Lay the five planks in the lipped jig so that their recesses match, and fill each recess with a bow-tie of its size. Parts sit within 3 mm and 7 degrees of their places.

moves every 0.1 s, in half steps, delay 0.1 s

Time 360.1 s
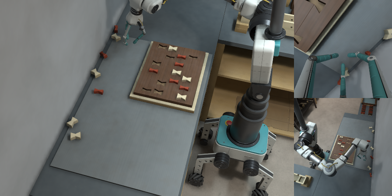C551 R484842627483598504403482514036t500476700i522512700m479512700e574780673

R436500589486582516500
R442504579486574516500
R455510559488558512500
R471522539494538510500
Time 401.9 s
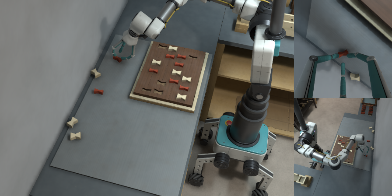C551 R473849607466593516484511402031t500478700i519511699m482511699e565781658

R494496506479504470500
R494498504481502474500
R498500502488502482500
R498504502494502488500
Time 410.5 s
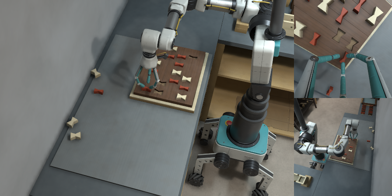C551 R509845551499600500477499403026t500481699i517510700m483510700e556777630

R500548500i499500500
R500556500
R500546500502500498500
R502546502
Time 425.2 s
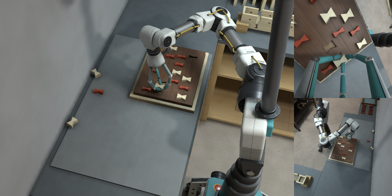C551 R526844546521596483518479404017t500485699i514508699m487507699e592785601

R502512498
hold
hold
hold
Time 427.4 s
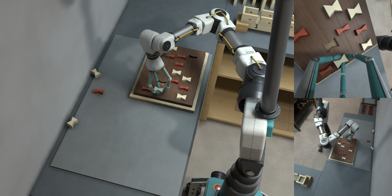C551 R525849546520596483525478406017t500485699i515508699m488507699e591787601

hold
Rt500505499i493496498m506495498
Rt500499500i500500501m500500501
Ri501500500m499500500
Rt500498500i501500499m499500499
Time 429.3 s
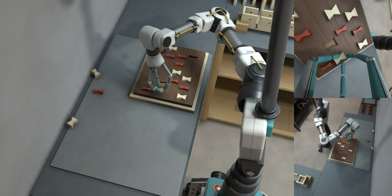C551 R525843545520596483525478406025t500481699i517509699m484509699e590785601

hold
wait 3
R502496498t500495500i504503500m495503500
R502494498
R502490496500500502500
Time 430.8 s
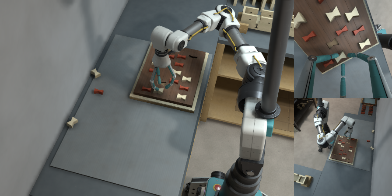C551 R526840545502600494526493404036t500476699i521512699m479512699e597783603

R504506496
hold
hold
hold
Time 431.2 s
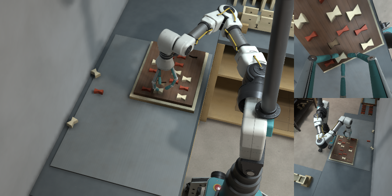C551 R526841545495600498527499404036t500476699i521512699m479512699e600784603

hold
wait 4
R500500496502498496500
R500508496504498494500
R500516496504496492500
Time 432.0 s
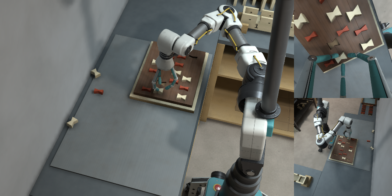C551 R526842545497600499527500404036t500476699i521512699m479512699e598784603

R500524498504498494500
R500526498t500503500i498499500m501499500
R502524498t500505500i496498500m503498500
R502516498t500505500
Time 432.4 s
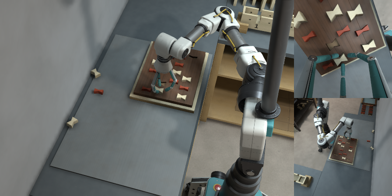C551 R526846546500600500528500404033t500478699i520512699m479512699e596785602

R502506498t500505500i496498500m503498500
Rt500505500i496498500m503498500
Rt500505500i496498500m503498500
Rt500505500i496498500m503498500
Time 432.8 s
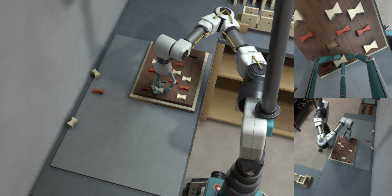C551 R526848546500600500528500404021t500485700i514508699m484509699e597786603

Rt500501500i496498500m503498500
Rt500501500i499499500m501500500
R502494496t500506498i495496498m506497498
R502488498t500510496i490494496m511494496
R502476498t500512495i487492494m514492495
R500466498500502500500t500511496
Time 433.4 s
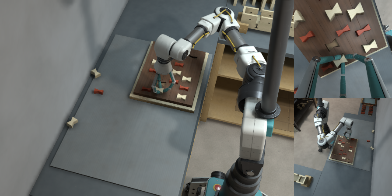C551 R526847546500600500528500404018t500487699i513508699m485509699e597786603

R498466498500504500500t500510497m513491495
R498476496500506500500
R500494498
R500510498500504500500
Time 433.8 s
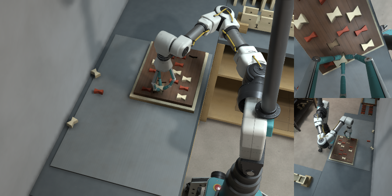C551 R526842546500600500526500404017t500487699i512507699m485509699e596784602

R500520498
R500522498
R502516498
R502510498
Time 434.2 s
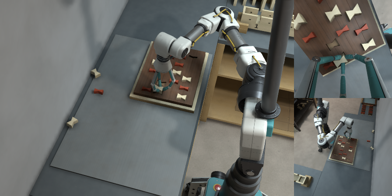C551 R525845546500600500525500403017t500487699i512507699m485509699e596785602

hold
hold
hold
hold
hold
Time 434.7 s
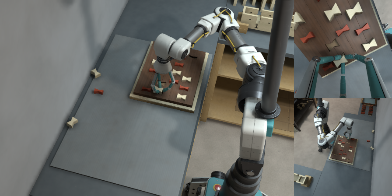C551 R525847546500600500525500403017t500487699i512507699m485509699e596786602

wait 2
R502498498498500498500
R500498498496500496500
R500504500496500494500
R500508500
R502512498e504500502
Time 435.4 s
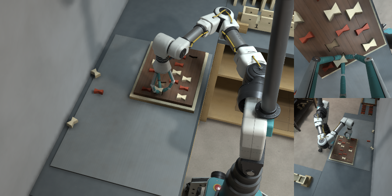C551 R525847546502600498525498403017t500487699i512507699m485509699e596786602

R502510498t500510497i488494496m513491495
hold
hold
hold
hold
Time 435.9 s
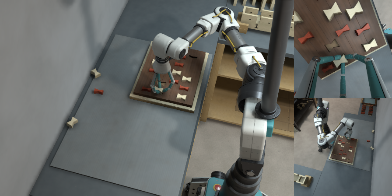C551 R525848546502600498525497403016t500487699i512507699m485508698e596786602

hold
R502500496
R502496496
R500492496
R502488496
hold
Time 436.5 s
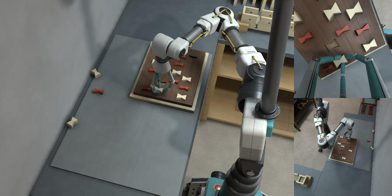C551 R525848546503600498525497403017t500487699i512507699m485508699e596785602

R502490498500500500500
hold
R500496498
hold
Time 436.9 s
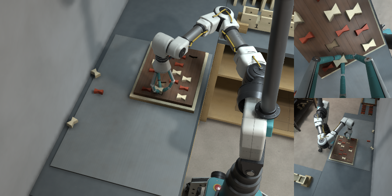C551 R525847546503600498525497403017t500487699i512508699m485508699e596785602

hold
hold
R502498496502498498500i489492496
R500498496506496496500
R500498496508494494500
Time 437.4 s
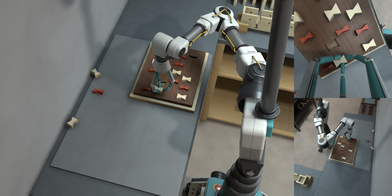C551 R525846546503600498525497403017t500487699i512507699m485508699e595785602

R498500494510494492500
R500506496508494494500
R502510496
R502510498
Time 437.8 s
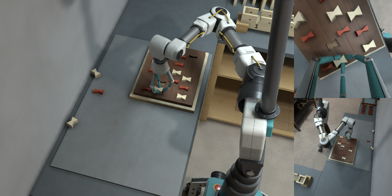C551 R525847546507600503528501404017t500487699i512507699m485508699e591785601

R502508498
hold
hold
hold
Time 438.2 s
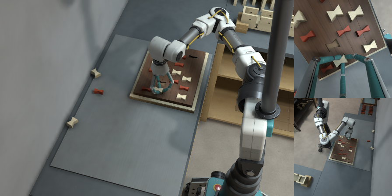C551 R525848546507600504529502404017t500487699i512507699m485508698e590785601

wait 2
R502500498
R502496498
R502494498
R504492498
hold
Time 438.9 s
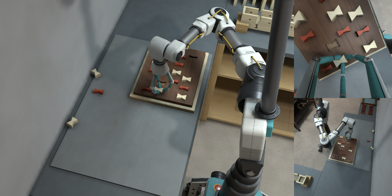C551 R525848546508600504529501404017t500487699i512507699m485508699e590785601

hold
R504498496
R502504496
R502508496
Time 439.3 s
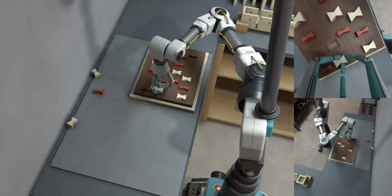C551 R526847546508600504529501404017t500487699i512507699m485508699e591785601

R500506498
hold
R500506498
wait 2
R502504498
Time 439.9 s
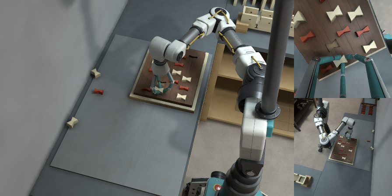C551 R526848546507600504529502404016t500487699i512507699m485508698e591785601

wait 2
Rt500505499i494496498m506496498
Rt500499500i500500501m501500500
Ri501500500m499500500
Rt500499500i501501500m499501500
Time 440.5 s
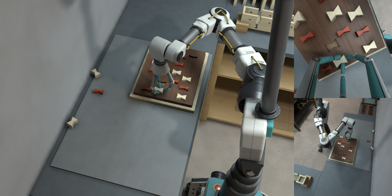C551 R526848546507600504529501404018t500486699i513507699m484508699e591785601

Rt500498500i502501499m498501500
hold
hold
Rt500498500i502501500
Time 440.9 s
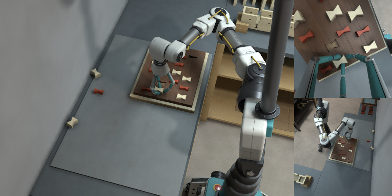C551 R526849546508600504529501404023t500483699i515509699m482510699e591786601

Rt500498500m501500500
Rt500498500
hold
R500496496m501500501
R500490496
R500480498
R502472498
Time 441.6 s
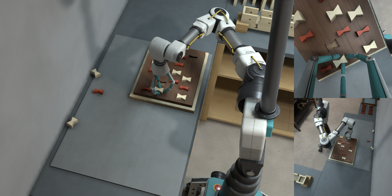C551 R526848546508600504529501404026t500481699i516510699m483510700e590786601

R502468498
R502472498
R502478498
R502486498
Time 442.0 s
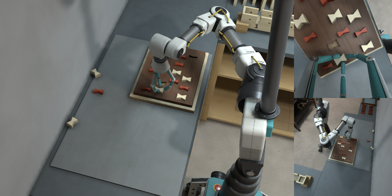C551 R526844546507600504529501404025t500481699i516510699m484510700e590784601

hold
hold
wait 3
R498498500500518504500
R496498504500540506500
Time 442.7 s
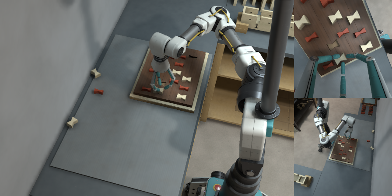C551 R526843546508600504529501404025t500481699i516510699m484510700e590783601

R492498510498574512500e532498509
R490500514498594514500e538496511
R492506512498580512500e530502507
R496516506498550508500e522510506
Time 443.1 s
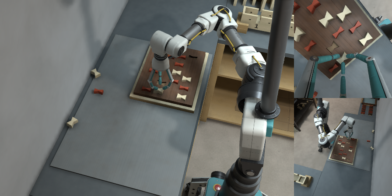C551 R524843547503600501493501400025t500481699i516510699m484510700e594783602

R498528500
R500536498
R502542498i500500501m499500500
R502540498
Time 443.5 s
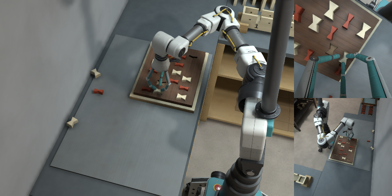C551 R523847548499600500472500404025t500481699i516509699m484510699e596785602

R502544500
R502544502i500503503m498502502
R502544504m498503504
Ri500505506m498504505
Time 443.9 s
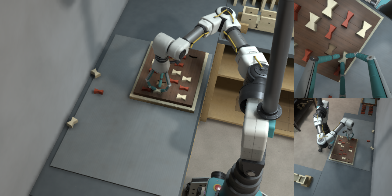C551 R523848548498600500472499404023t500481699i517506696m484507696e597786603

Ri499506506m497505505
Ri499506507m496505506
Ri499507507m496506506
hold
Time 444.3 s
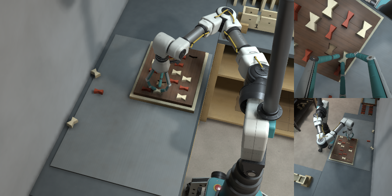C551 R523847548498600499472498404024t500481699i517507696m485508697e597786603

Ri500507506m496506505
Ri500508506m495506505
R502542502m495507505
R502534500t500496500i503510507m492509505
R502514500t500495500i506512506m489510505
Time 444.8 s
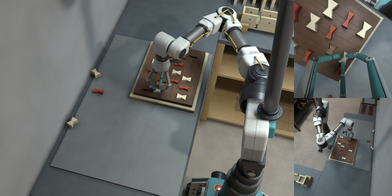C551 R523847548498600499472499404024t500481699i516508698m484509699e597786603

R500494498i507512506m488510505
R492478494i509512505m488509504
R482468484504496500500i510510504m488507503
R457468471504490504500i507505501m499499498
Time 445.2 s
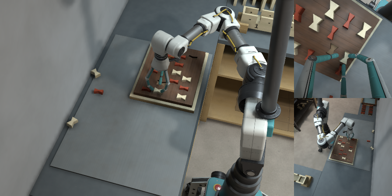C551 R522845548500600500472500404046t500476699i524520704m472519704e595785602

R433478459504484506500i499495497m505494497e434488477
R403490450504478508500i496492496m506494497e413492468
R385496442504474510500i496493496e399498456
R375498438504472512500m502499499e393502446
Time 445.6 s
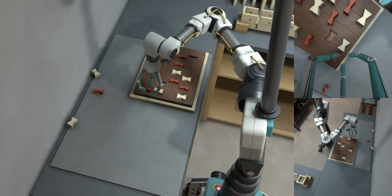C551 R507842541496600502483501401037t500476699i521513700m478513700e580783596

R371498436506472512500i500499499e399502442
R371500436506472512500e401502436
R371500434506472512500e405502430
R371500434506472512500e409502426
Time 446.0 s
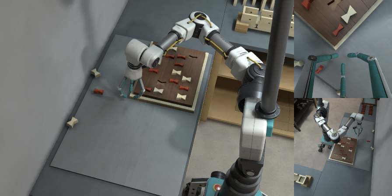C551 R483842530490599504500504400036t500476699i521512699m479513700e562782585

R371498436508472514500
R371498436508472514500
R371498436508472514500
R371500436508472512500
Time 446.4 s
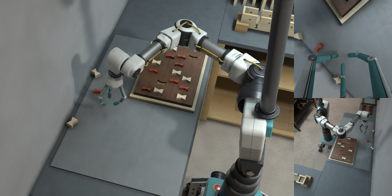C551 R460842520482598505517508402036t500476699i521512699m479513700e546782570

R371500436510472512500
R371500436510472512500e432494383
R373500436510474512500
R387500444510476512500
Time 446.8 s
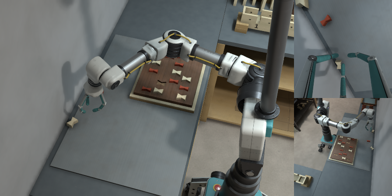C551 R440842510477597507531514406036t500476699i521512699m479513700e536782555

R405506452510480510500
R433516467506486508500
R460526481504492506500
R482534492
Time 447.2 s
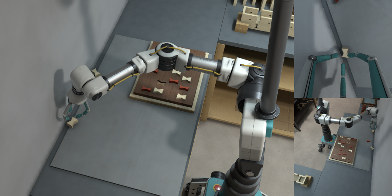C551 R423844503472596509540520411036t500476699i521512699m479513700e528782535

R494534496
R500526498
R502514498
R502504498
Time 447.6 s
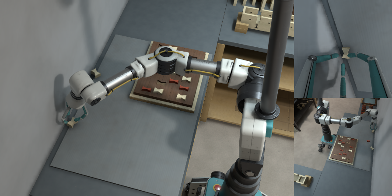C551 R421849502471595509541521411036t500476699i521512699m479513700e528785533

hold
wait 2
R504498498
hold
hold
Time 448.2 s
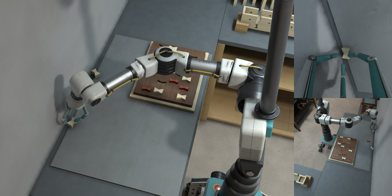C551 R422850502471595509541521411036t500476699i521512699m479513700e528786533

hold
R502500498
R502502496
R502512496498498500500
R504522494
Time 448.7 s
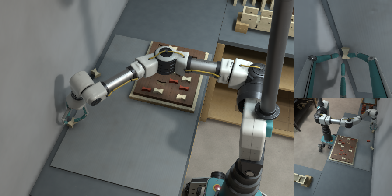C551 R422850502471595509541521411036t500476699i521512699m479513700e528786533

R504532496
R504536496t500503500i498498500m503498500
R502530498t500505500i496497500m505497500
R502520498t500505500
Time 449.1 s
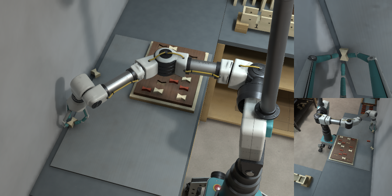C551 R422855502471595508541520411035t500477699i521512699m479512700e528789533

Rt500505500i496498500m505497500
Rt500505500i496498500m505497500
Rt500505500i496498500m505497500
Rt500501500i496498500m501499500
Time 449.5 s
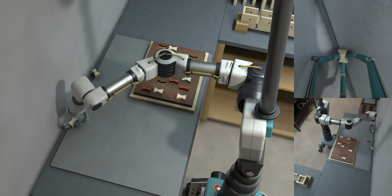C551 R422858502471595508542520411021t500484700i516509699m486509700e528790534

Rt500504498i495497498m506497497
Rt500508497i490494496m511494495
R502492498t500510497i489493496m513492495
R502482498i489493496
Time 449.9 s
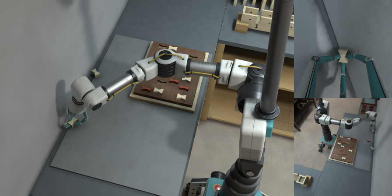C551 R422858502471595508542520411018t500485699i514508699m487508699e528790534

R502460498e498476494
R504438498i488493495
R510424506500502500500t500509497
R518424518500506500500
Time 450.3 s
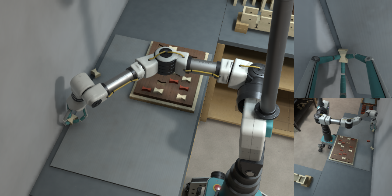C551 R422851502470595508541520411017t500485699i514508699m487508699e528787534

R539442541500514498500m513492495
R557462565498520498500i487493495
R578482589498526496500t500510497e542494605
R590492606496530496500e554498619
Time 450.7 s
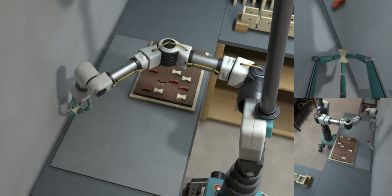C551 R429842510472595510534520408017t500486699i514508699m487508699e531782542

R598496612498532494500e564500617
R600498614498534494500e570504611
R598498612498534494500e572504601
R598498612498534496500e574504595
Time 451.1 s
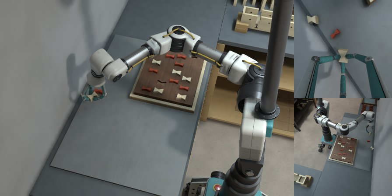C551 R445842530476596513516517403017t500486699i514508699m487508699e541781563

R598496614500534496500e578504589
R598496614500534496500e584504584
R598496614500534496500
R598498612500534496500
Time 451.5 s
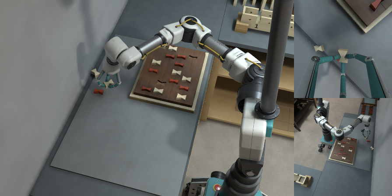C551 R462842551480597517496517401017t500486699i514508699m487508699e556782580

R598498612500534498500
R598498612502534498500
R600496614502534498500e595502554
R598496614502534498500e597500548
